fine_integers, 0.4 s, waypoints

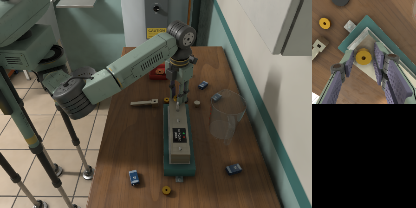R 731 -70 118, 0 0 -100, 75 -66 0, 33. Base. Camera 730 -742 702, -9 73 -68, 99 10 -2
73077,-7004,11808,28634,12850,-45,3297,0,0,0

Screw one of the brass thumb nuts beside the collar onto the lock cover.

73021,-7022,11910,20066,24131,-17,3301,2,0,0
